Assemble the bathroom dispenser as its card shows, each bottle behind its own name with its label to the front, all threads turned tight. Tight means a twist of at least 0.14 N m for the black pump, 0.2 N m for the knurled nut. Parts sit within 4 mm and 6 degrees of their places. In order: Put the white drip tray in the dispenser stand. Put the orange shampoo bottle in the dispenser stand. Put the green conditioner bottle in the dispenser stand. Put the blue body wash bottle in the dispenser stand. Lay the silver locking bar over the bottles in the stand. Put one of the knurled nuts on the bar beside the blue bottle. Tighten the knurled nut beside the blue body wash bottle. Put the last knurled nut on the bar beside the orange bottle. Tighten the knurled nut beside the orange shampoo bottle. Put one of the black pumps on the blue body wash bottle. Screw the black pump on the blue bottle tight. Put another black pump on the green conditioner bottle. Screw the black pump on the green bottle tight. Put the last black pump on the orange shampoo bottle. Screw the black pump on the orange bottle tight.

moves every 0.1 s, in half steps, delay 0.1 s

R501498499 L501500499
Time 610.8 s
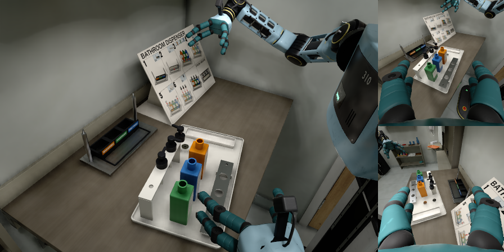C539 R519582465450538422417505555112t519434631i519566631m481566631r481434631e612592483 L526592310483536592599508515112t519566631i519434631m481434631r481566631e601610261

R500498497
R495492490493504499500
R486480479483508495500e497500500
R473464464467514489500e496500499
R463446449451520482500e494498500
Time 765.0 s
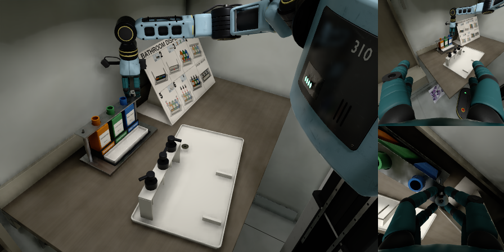C539 R455623446500600500487500599011t519486631i519514631m481514631r481486631e531561448 L510567261457536583590508543112t519566631i519434631m481434631r481566631e597584236

R503498500500456500500t500498500i500501500m500501500r500499500
R503498500500410500500
R503498500500376500500
R501500499500362500500i500501500
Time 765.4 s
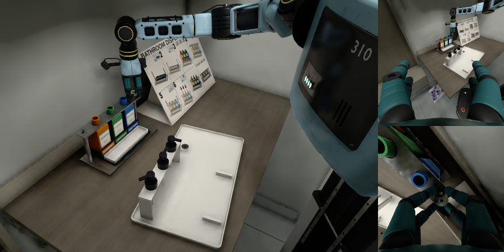C539 R455623446500600500459500591013t519485631i519514631m481514631r481485631e532560449 L510567261457536583590508543112t519566631i519434631m481434631r481566631e597584236

R501500499499358499500
R503500500499358499500
R501498501499358499500
R503498500500358500500
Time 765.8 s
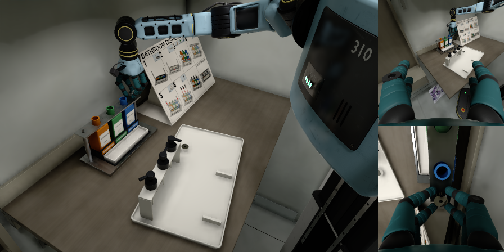C539 R455623446500600500406500535014t519485631i519515631m481515631r481485631e531559449 L510567261457536583590508543112t519566631i519434631m481434631r481566631e597584236

R503498500500356500500
R503498500500356500500
R503498500499356499500e494486503
R501498501499358499500
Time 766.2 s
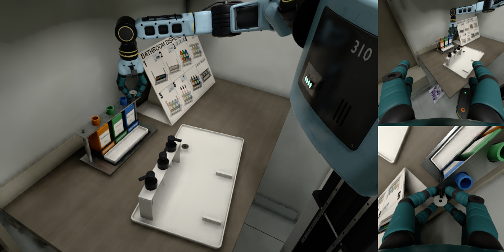C539 R455623446500600500410500456014t519485631i519515631m481515631r481485631e531559449 L510567261457536583590508543112t519566631i519434631m481434631r481566631e597584236

R503498500499358499500
R503500500500358500500
R501498499500356500500
R501498499500356500500t500501501i500499500m500499500r500501500
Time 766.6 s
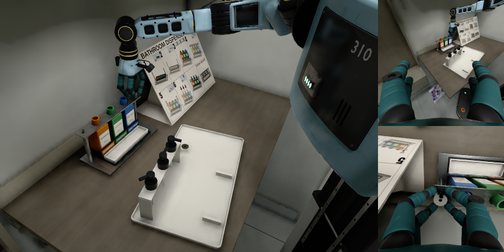C539 R455623446500600500469500405014t519485631i519515631m481515631r481485631e531557450 L510567261457536583590508543112t519566631i519434631m481434631r481566631e597584236

R501498499500358500500t500503499i500494498m500494498r500506498
R503500500500366500500t500504500i500495500m500495500r500505500
R503500500500402500500t500505500i500495500m500495500r500505500
Ri500497501m500496501r500503501
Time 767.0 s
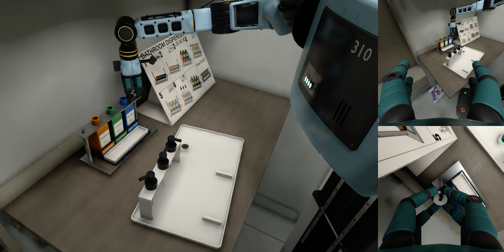C539 R455623446500600500545500411007t519488631i519511631m481511631r481489631e531556450 L510567261457536583590508543112t519566631i519434631m481434631r481566631e597584236

R503498500500478500500t500498500i500496500m500495500r500504500
Ri500495500m500495500r500505500
Rt500501499i500498499m500498499r500501499
Rt500506498i500494497m500494497r500506497
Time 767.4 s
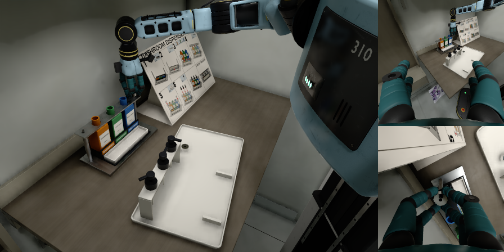C539 R455623446500600500559500419005t519487631i519508632m481507632r481492632e531556450 L510567261457536583590508543112t519566631i519434631m481434631r481566631e597584236

Rt500510497i500490494m500490494r500510494
R500498500500508500500t500509497i500487494m500488494r500512494
R500498500500544500500t500506498i500490495m500491495r500510495
R500498500501588501500i500491496
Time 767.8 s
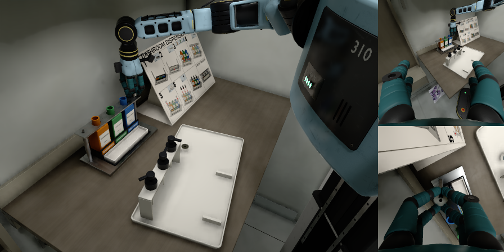C539 R455623446500600500557500418000t519493629i519506630m481505630r481493630e531556450 L510567261457536583590508543112t519566631i519434631m481434631r481566631e597584236

R501498499501620501500t499505498i500490495m500490495r500511495
R501498499501636501500i500490495m500489495
R501498499500642500500t500501502i500499501m500501502r500500502e499500499
R501498499500644500500
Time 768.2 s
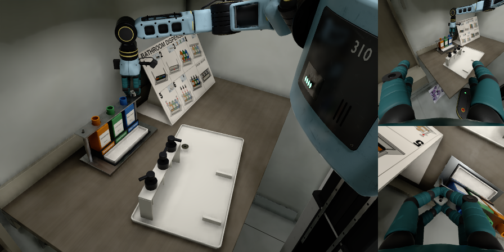C539 R455623446500600501496501400000t519495629i519503629m481504630r481497629e531557450 L510567261457536583590508543112t519566631i519434631m481434631r481566631e597584236

R501498499500644500500t500502501m500503501
R501500499500644500500t500503499i500497499m500495499r500503499
R501500499500642500500t500506497i500491496m500490496r500509496
R501500499501642501500t500508496i500488494m500486494r500512494
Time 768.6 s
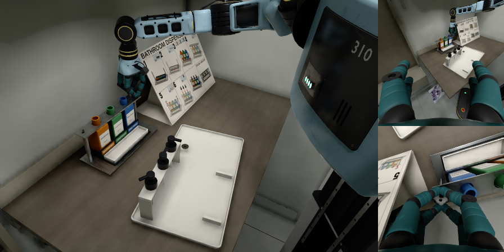C539 R455623447501600500424501435000t519494631i519503630m481504631r481497630e531557450 L510567261457536583590508543112t519566631i519434631m481434631r481566631e597584236

R503500497501642501500
R503500497501644501500t499508496m500487493
R503500497499644501500
R503500497499644501500
